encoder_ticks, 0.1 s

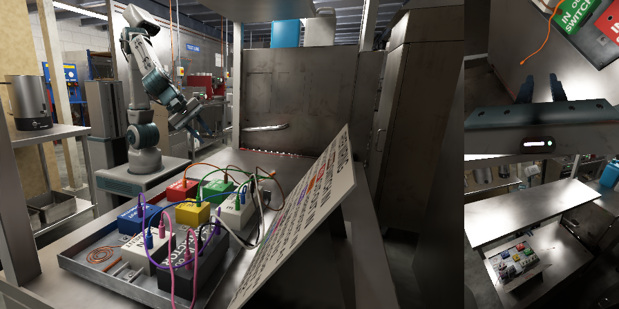R joints 15 -2 -22 123 47 55 -16, 450 -126 184, 52 37 -77, -55 -54 -63, 28. Torso joints 438. Base. Camera 865 -839 356, -39 88 -28, 91 41 1
2219,2031,1800,3452,2583,2674,1863,28,438,0,0,2048

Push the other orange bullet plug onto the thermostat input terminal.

2195,2073,1824,3441,2630,2674,1958,28,438,0,0,2048
